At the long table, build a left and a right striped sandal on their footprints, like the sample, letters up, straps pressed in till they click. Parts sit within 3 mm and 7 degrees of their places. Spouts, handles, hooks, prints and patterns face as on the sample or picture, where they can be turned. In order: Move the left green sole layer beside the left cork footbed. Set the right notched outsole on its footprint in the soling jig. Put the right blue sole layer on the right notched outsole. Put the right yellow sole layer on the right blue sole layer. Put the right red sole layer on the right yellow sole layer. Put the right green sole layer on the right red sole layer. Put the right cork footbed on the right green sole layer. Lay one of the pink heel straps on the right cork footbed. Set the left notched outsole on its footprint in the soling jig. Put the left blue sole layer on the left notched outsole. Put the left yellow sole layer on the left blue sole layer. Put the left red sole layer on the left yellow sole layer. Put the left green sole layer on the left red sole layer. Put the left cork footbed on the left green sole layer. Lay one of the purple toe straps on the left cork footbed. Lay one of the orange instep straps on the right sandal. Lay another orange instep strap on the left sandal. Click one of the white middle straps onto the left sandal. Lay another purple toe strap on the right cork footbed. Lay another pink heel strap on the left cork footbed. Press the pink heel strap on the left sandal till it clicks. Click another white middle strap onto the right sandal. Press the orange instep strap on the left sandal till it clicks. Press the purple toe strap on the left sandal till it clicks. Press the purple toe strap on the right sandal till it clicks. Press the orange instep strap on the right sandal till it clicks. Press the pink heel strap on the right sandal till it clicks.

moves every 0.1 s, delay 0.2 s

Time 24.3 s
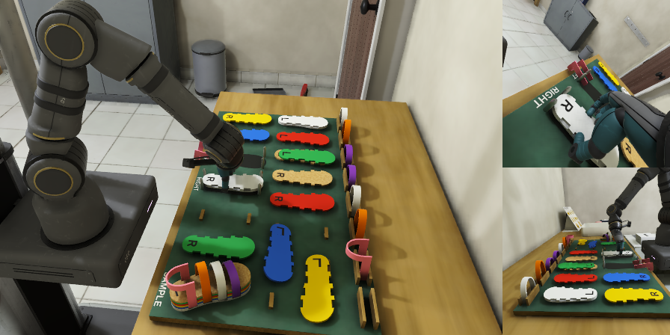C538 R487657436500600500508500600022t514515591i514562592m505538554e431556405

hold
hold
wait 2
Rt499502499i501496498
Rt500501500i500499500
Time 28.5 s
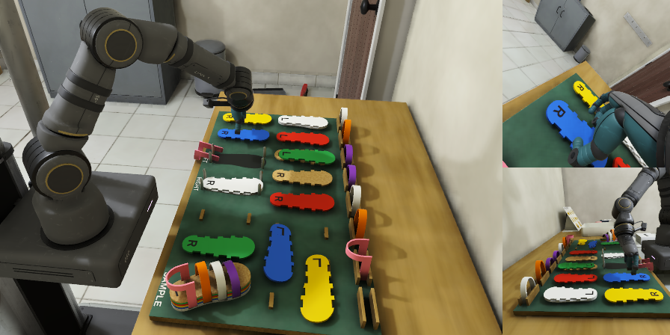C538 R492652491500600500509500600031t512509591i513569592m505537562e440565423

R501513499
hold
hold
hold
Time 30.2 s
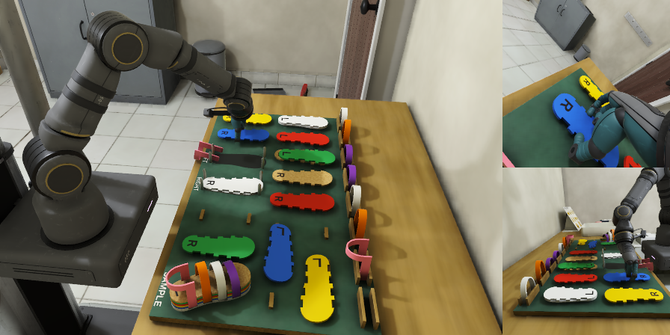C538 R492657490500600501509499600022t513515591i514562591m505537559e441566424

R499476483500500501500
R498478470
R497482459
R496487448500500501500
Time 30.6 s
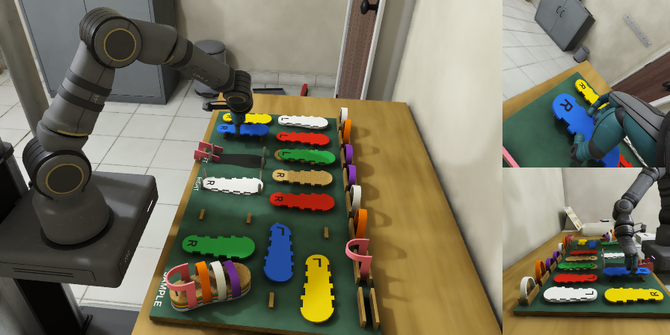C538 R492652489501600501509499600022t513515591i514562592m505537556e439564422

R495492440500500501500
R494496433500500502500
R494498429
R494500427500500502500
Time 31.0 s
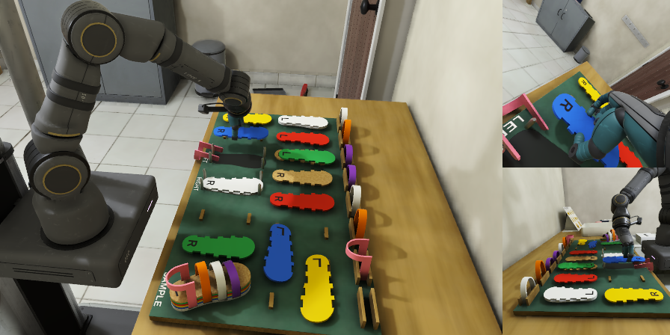C538 R490647475500600501509499600022t513515591i514562592m505537555e434559415

R494500428
R494502433499500502500
R495504441
R496506456
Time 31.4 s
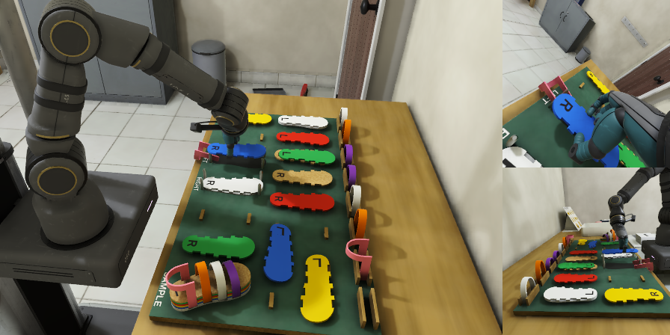C538 R489647453498600501509499600022t513515591i514562592m505537555e429556407

R497507470
R499506483500500501500
hold
hold
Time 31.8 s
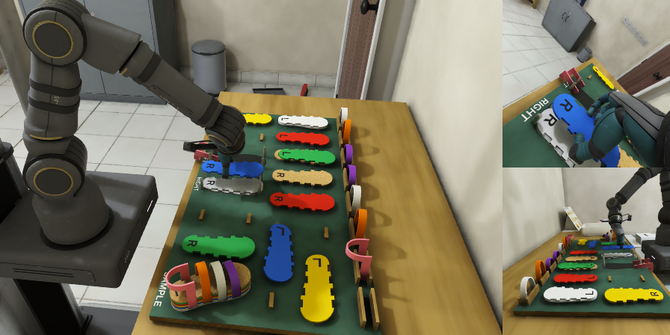C538 R487648438497600500509500600022t513515591i514562592m505537555e427555404

hold
hold
R501504500500500499500
R501510501499500498500
R501517501
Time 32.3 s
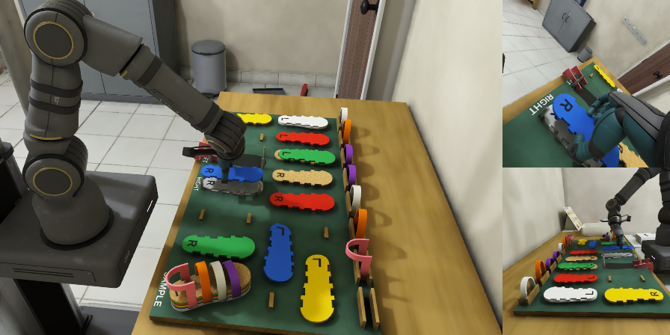C538 R487650436496600501509500600022t513515591i514562592m505537555e428555404

R500522500
R500520500500500499500
R500516499
hold
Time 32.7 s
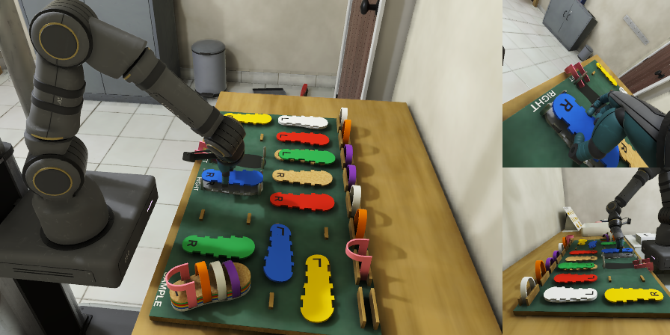C538 R487654436498600500509501600022t513515591i514562592m505537555e430556404

hold
hold
hold
hold
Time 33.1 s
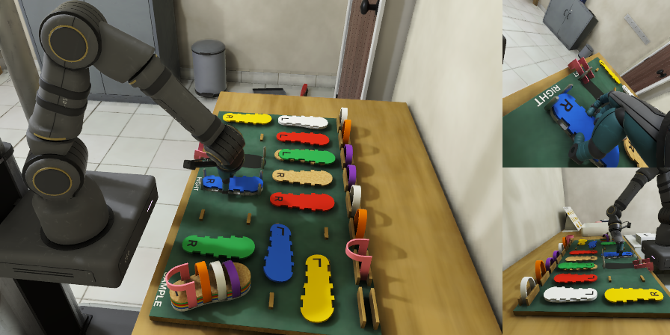C538 R487658436499600500509500600022t513515591i514562592m505537555e432557405

R500500500t500502500i500498500
Rt500500499i500499500
Rt500499500i500501500
Rt500498500i500502500
Rt499497500i500503500
Rt499497500i500503500
Rt499496500i499505500m500500503
Rt500497500m500500505
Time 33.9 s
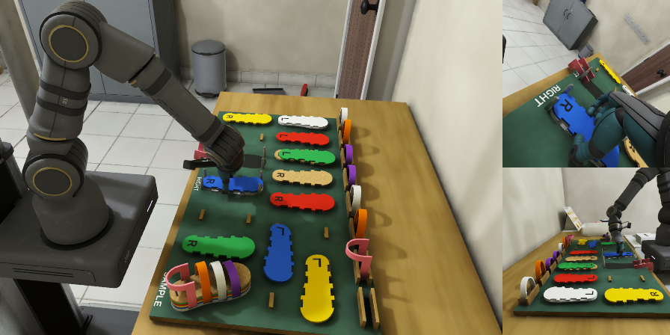C538 R487658436499600500509500600024t513513591i514564592m505537555e432557405

Rm500500505
Rm500500504
R501498499
R501495499m500500502
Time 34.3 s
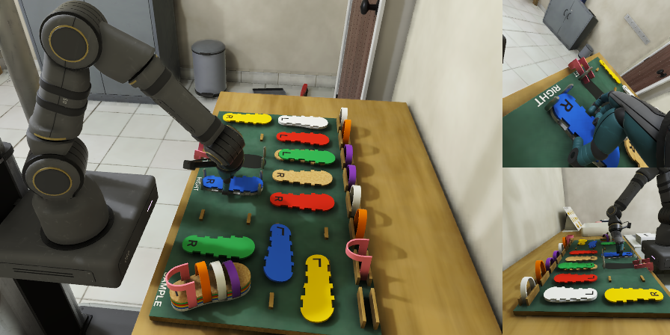C538 R487658436499600500509500600030t513510591i513568592m505537559e432557405

R501491502
R501487508
R501486518
R503488531
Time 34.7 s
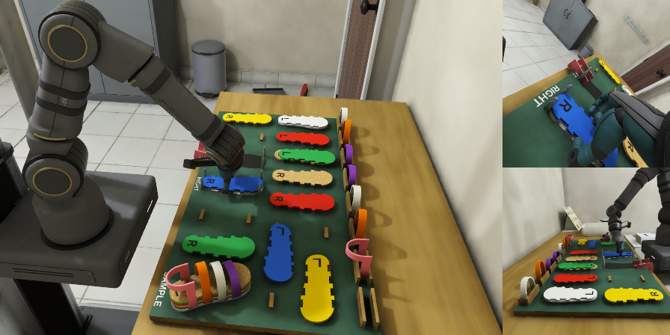C538 R487657436499600500509500600031t513509591i513569592m505537562e432557405

R504491544
R505494556
R505495564e508506520
R505496569501500499500e510508524
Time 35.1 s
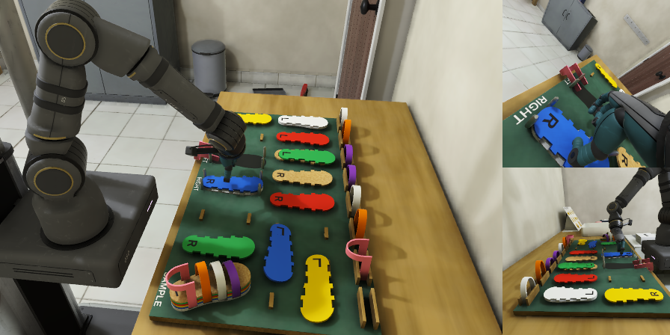C538 R488653444499600500509501600031t513509591i513569592m505537562e430556406

R506496572
R506497573
R506497573
R506497573
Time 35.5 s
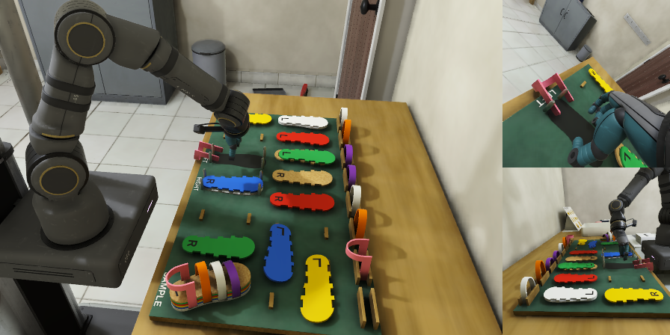C538 R490652464499600500509501600031t513509591i513569592m505537562e433558413

R506497573
R506496573
R505497569501500499500
R505498563
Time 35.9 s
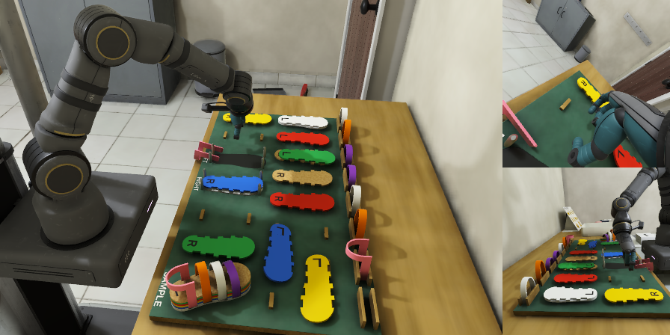C538 R492651487499600500509501600031t513509591i513569592m505537562e438563422

R504499551
R503501537
R502501523
hold
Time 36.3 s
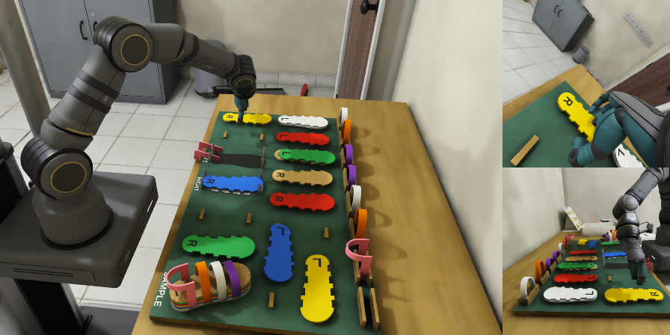C538 R493651507499600500509500600031t513509591i513569592m505537562e442571433

hold
hold
hold
hold
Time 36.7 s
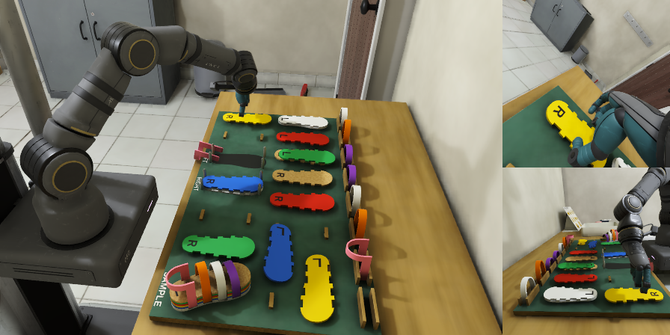C538 R494651513500600500509500600031t513509591i513569592m505537562e443574436

R500504499
R500508499500499500500
R500514499
R501517499
R501516499
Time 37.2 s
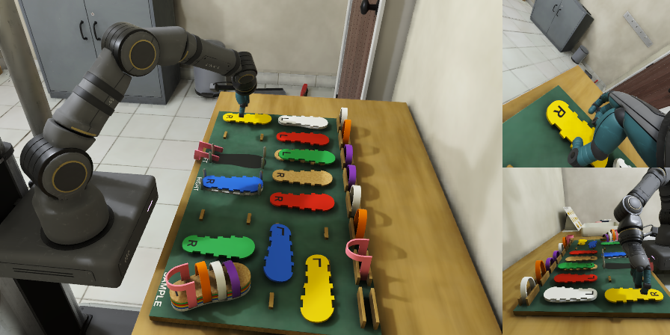C538 R494653513500600500509500600031t513509591i513569592m505537562e443575436

R501513499e501505505
R500508499
hold
hold
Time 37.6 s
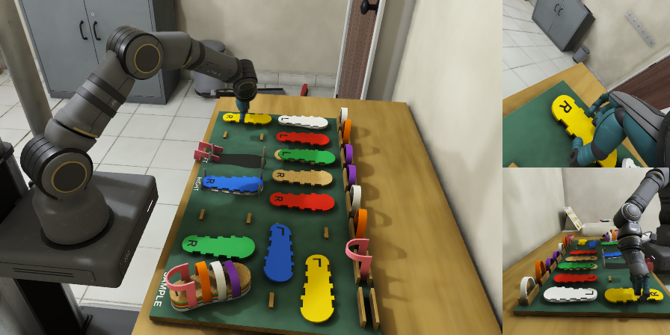C538 R494657513500600500508500600031t513509591i513569592m505537562e444576437

hold
hold
Rt501506500i501494500
Rt501511500i501489500
Rt501512500i501488500
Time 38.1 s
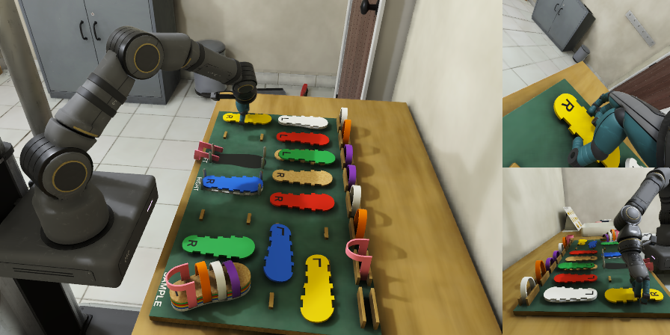C538 R494658513500600500508500600031t513509591i513569592m505537562e444577438

Rt501508500i500497500
Rt500499499i500498498m500500499
Rt500500499i501497498m500500497
R501499499i501496498
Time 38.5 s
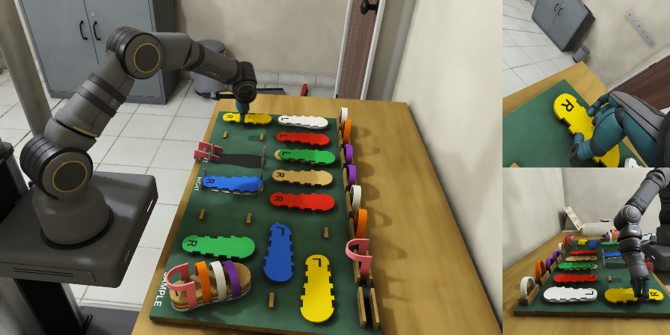C538 R494658513500600500508500600021t513516592i513563593m505537562e444577438

R501496499t500503499i501496499m500500497
R500491499t500504499i500495499m500500497
R500485498
R499480494m500500497
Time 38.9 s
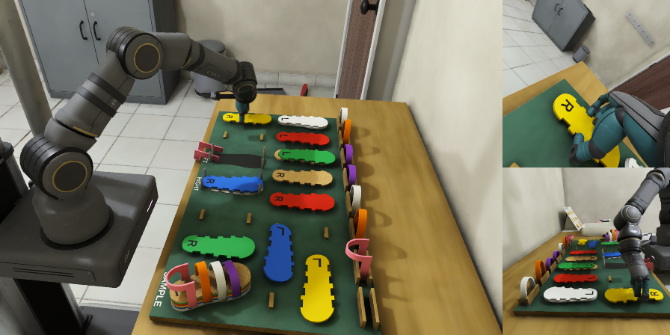C538 R494658513500600500508500600022t513515591i514562591m505537559e444577438

R499476487
R498477477
R498479465
R497484454
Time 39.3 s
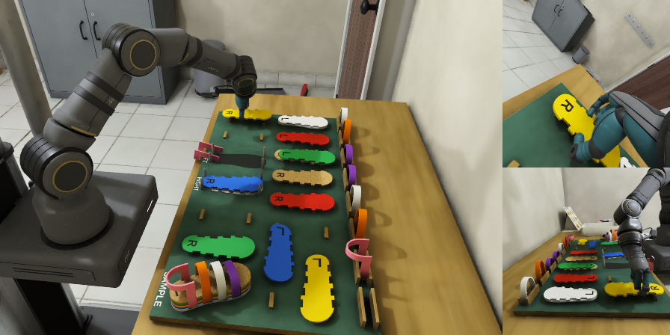C538 R493653512500600500508500600022t513515591i514562591m505537556e442574436

R496490443500500501500
R494495436
R494498431
R494499428500500502500
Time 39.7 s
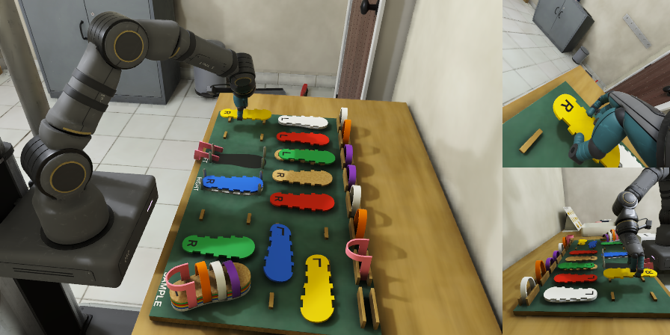C538 R493647500500600501508499600022t513515591i514562592m505537555e439567428

R494499426
R493499426
R493500426
R493500426499500501500
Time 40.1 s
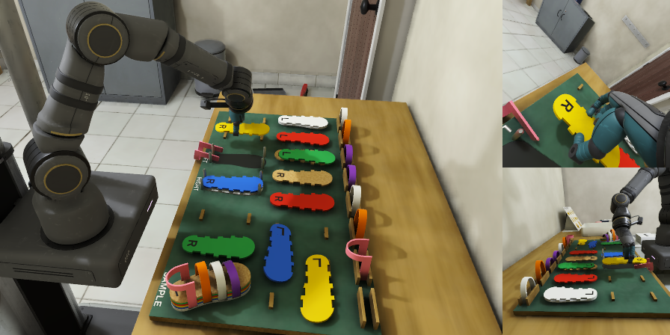C538 R491647478499600501508499600022t513515591i514562592m505537555e435560417

R494500425
R494501429499500502500
R495503436
R496505448
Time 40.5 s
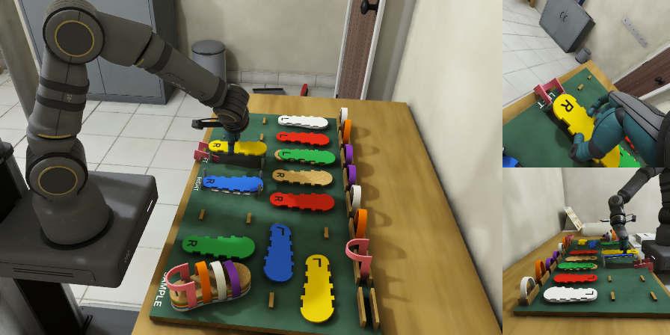C538 R489647456498600501509499600022t513515591i514562592m505537555e429556408

R497507463
R498506477
R499504488
hold
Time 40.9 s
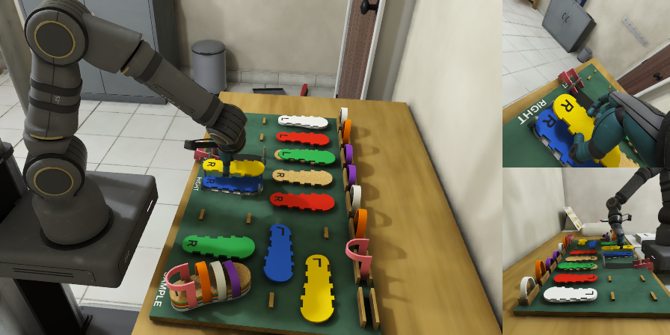C538 R487648439497600500509500600022t513515591i514562592m505537555e427555404

hold
hold
hold
R500504500500500499500
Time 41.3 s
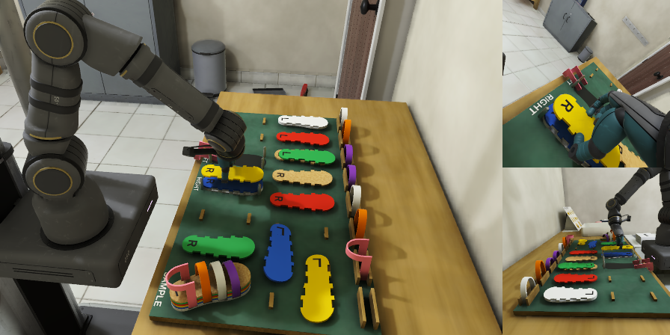C538 R487649436497600500509500600022t513515591i514562592m505537555e427555404

R500509501
R500515501
R500519500500500499500
R500518500e511504506
R500514500e508504506
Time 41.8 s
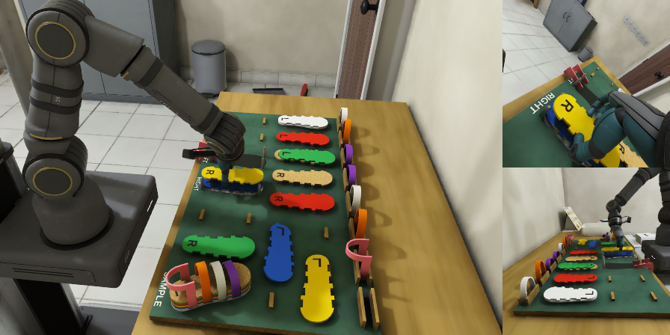C538 R487652436497600500509500600022t513515591i514562592m505537555e430556404

R500509500
hold
hold
hold
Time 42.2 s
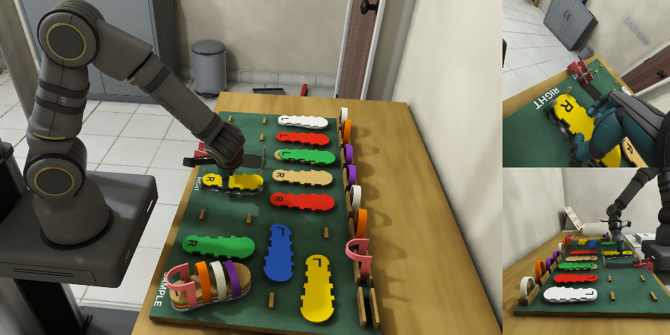C538 R487657436498600500508500600022t513515591i514562592m505537555e431557406

Rt500503499i501496500
Rt500501500i500499500
Rt500499500i500501500
Rt500498500
Rt500497500i500502500
Rt499497500i499503500
Rt498495501i499506500m500500501
Rt498497500m500500504
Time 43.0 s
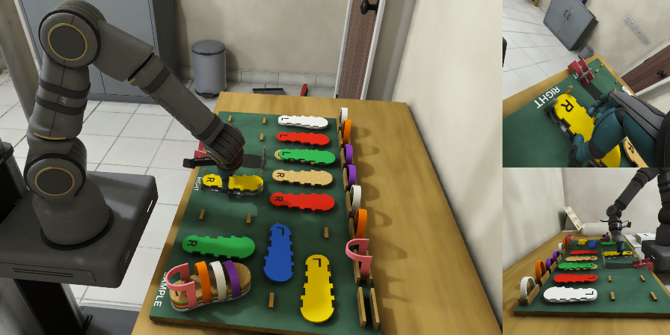C538 R487657436498600500509500600025t513513591i514563592m505537555e432557406

Rm500500505
Rt501500500m500500505
R501499499t501500500
R500496499m500500502
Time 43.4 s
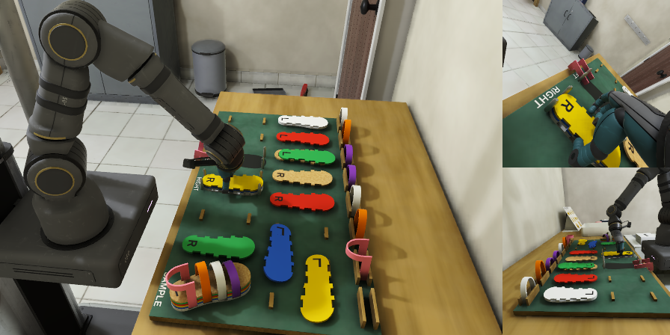C538 R487657436498600500509500600031t511509591i513569592m505537560e432557406

R501493499
R505489497
R512486495
R524486491
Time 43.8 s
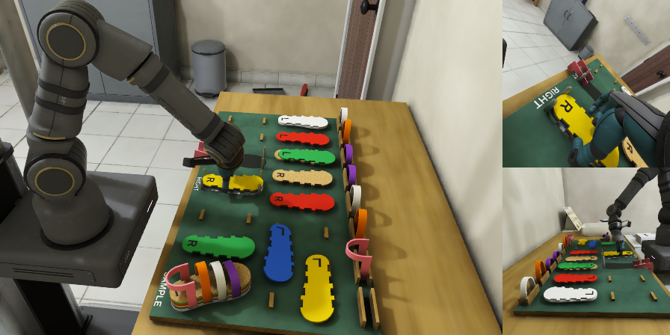C538 R487656436498600500509500600031t512509591i513569592m505537562e431557406

R537489486
R549492482500500499500
R558495478
R563496476
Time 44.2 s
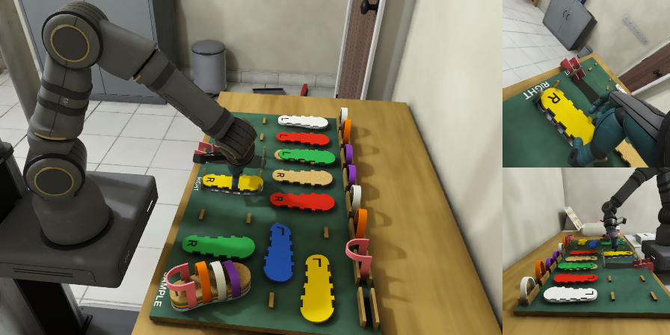C538 R494652433498600500508500600031t512509591i513569592m505537562e433557406

R565497475
R562498476500500499500
R555499479
R542500484
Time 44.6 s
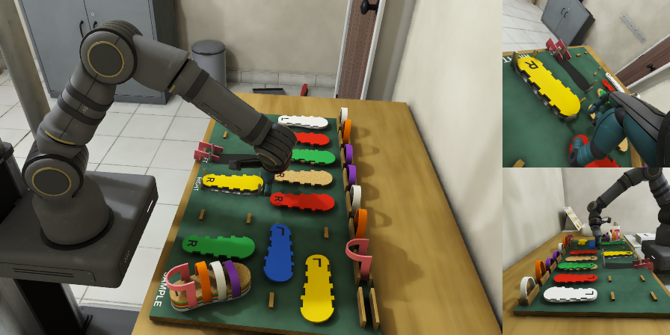C538 R514651426499600500508500600031t512509591i513569592m505537562e446564406

R529501489
R516501493
R508501497
hold
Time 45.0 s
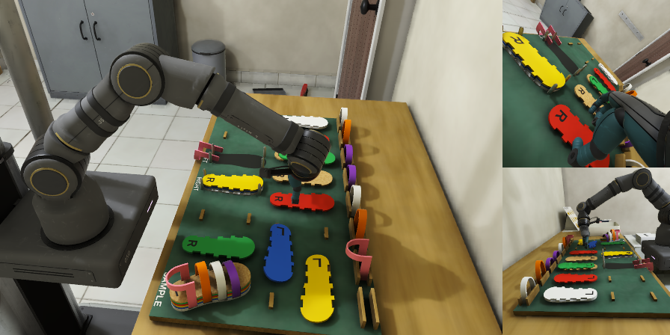C538 R527651422499600500508500600031t512509591i513569592m505537562e456573405

hold
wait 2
R499503499500500499500
R499508499
R499514499
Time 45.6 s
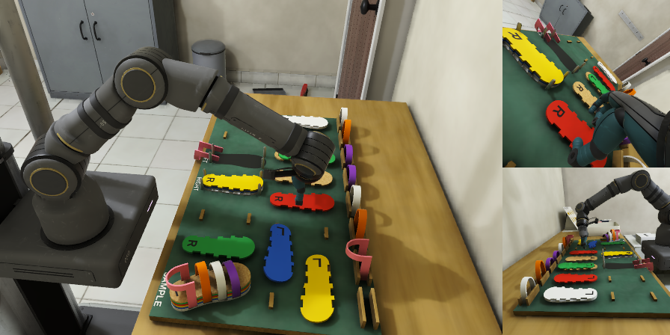C538 R528651421500600500509500600031t512509591i513569592m505537562e457574404

R500518499
R500516500
R500512500
R500507500
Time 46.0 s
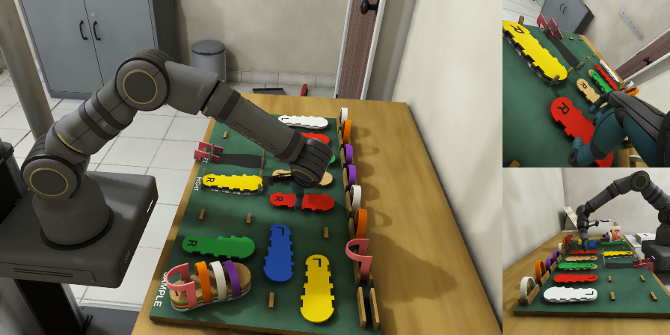C538 R528656421500600500508500600031t512509591i513569592m505537562e459575404

R500504499
hold
hold
hold
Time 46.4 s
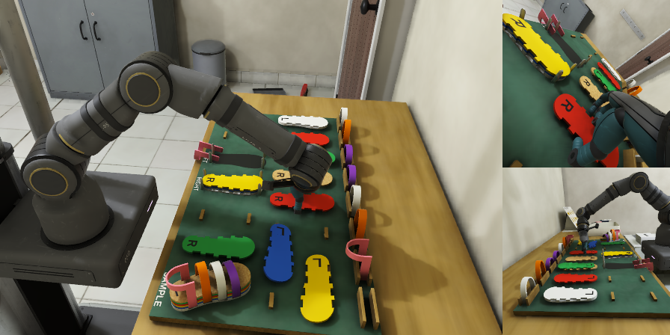C538 R528658421500600500508500600031t512509591i513569592m505537562e459576404

Rt501502499i501497500
Rt501507499i501492500
Rt501511499i501488500
Rt501512500i501489500
Rt501506500i500500499
Rt500500499i501498498m500500499
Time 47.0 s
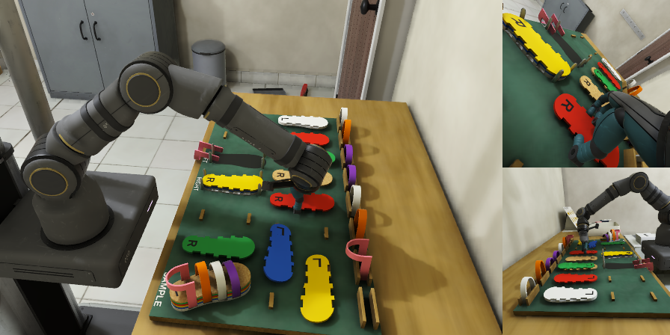C538 R528658421500600500508500600022t513515590i514562592m505537562e459576404

Ri501496498m500500497
R500498500t500500499i501494499e500500503
R500495499t500502499m500500497e499498503
R500488500t500503499m500500497e497496503
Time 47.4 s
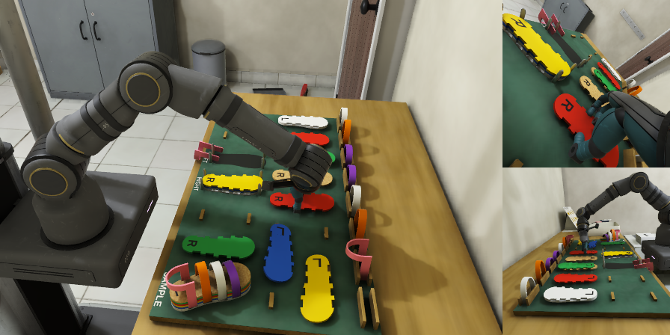C538 R528658421500600500508500600022t513515591i514562591m505537561e459576404

R499482500e494493502
R493476502m500500497
R486472504
R475473509501500501500
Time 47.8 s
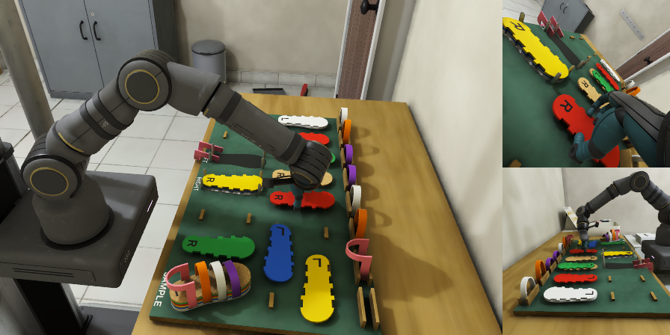C538 R528654421500600500509500600021t514515591i514562592m505537557e458574405

R464477513
R452484517
R442490520500500502500
R435495522
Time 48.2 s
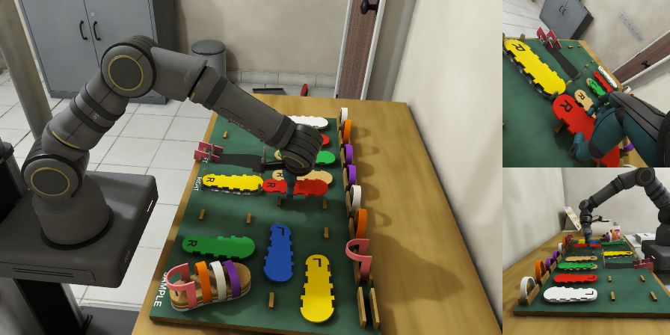C538 R520647424500600500509500600021t514515591i514562592m505537555e449566406

R433499523500500503500
R437504522
R444509519
R459512514
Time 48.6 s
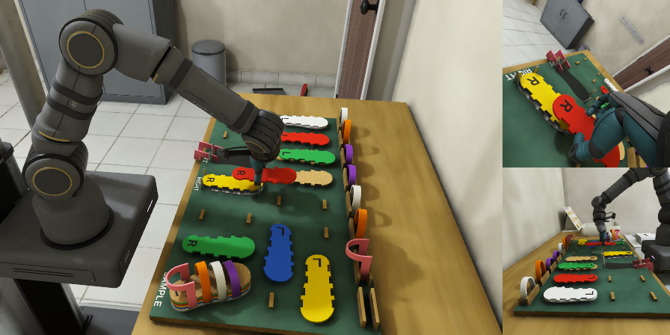C538 R503645430499600500509500600021t514515591i514562592m505537555e437559405

R474513508
R487509504
R494505501500500501500
R498502500
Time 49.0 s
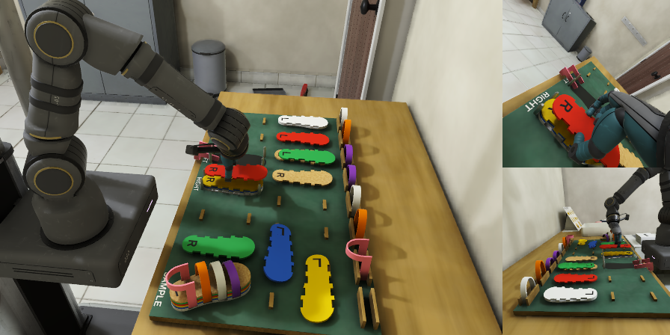C538 R488648435498600500509500600021t514515591i514562592m505537555e428555404

R500501499500500501500
hold
hold
R500503500501500500500
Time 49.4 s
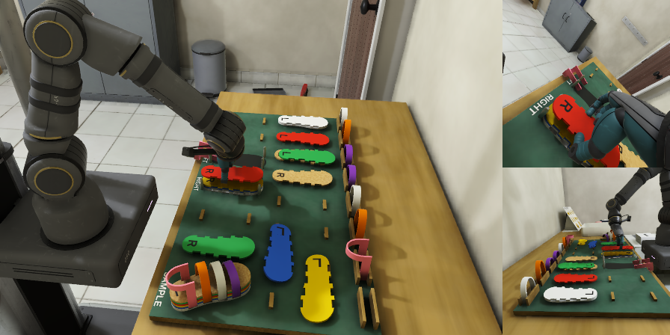C538 R487649436497600500509500600021t514515591i514562592m505537555e427555404

R501507501
R501512501502500500500
R501515500
R500514500
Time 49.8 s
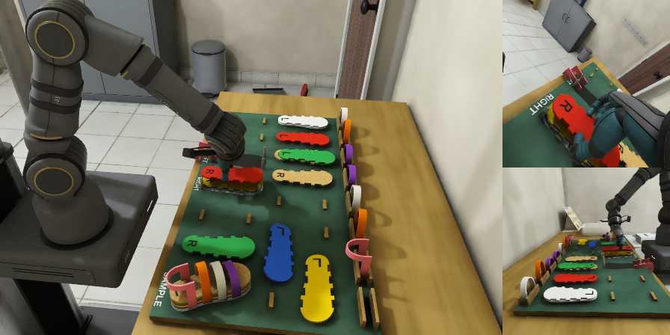C538 R487650436497600501509499600021t514515591i514562592m505537555e428555404

R500511499
R500507499
hold
hold
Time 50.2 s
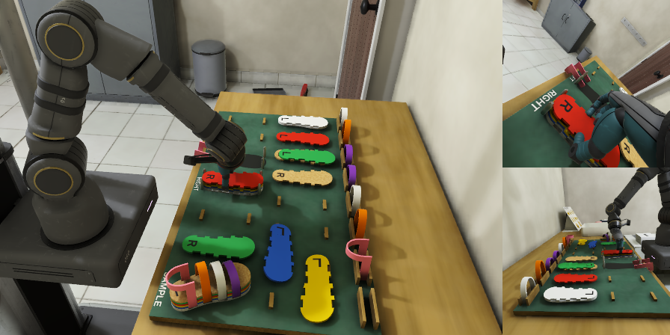C538 R487655436496600502509498600021t514515591i514562592m505537555e431556405

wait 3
Rt499501500i500497499
Rt500499500i500499500
Ri500501500
Rt500498500i500502500
Rt499497500i500503500
Rt499497500i499504500
Rt498496500i499506499m500500503
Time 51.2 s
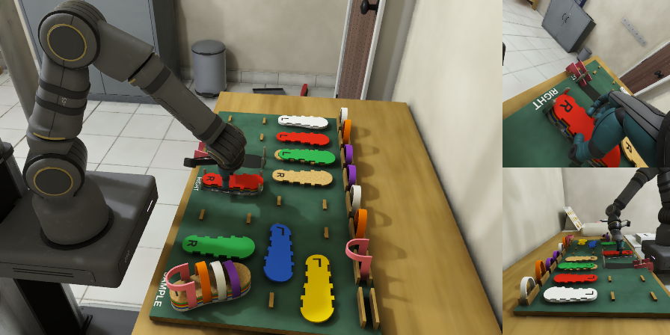C538 R487656436497600502509498600023t513514591i514563592m505537555e432557405

Rt500497500m500500505
Rm500500505
Ri500501500m500500504
R500498500
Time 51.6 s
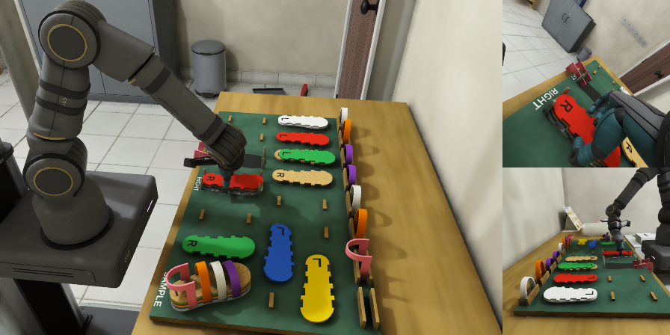C538 R487656436497600502509498600031t512510591i513569591m505537560e432557405

R500495500
R500491497m500500501
R500487493
R499486484
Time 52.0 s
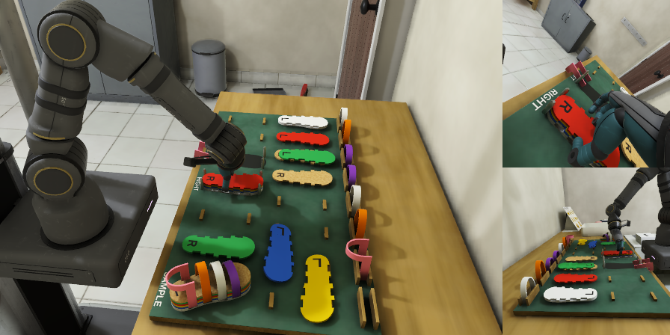C538 R487655436497600502509498600031t513509591i513569591m505537562e432556405

R498489472499500499500
R497492459
R496495449
R495497440499500499500
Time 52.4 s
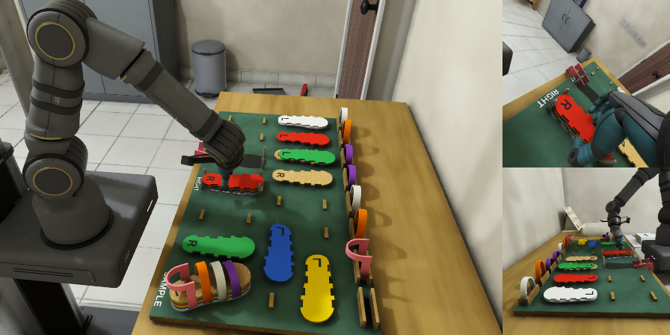C538 R487651431497600502509498600031t513509591i513569591m505537562e429555404

R494498435
R493499432499500499500
R493499431499500499500
R494500435
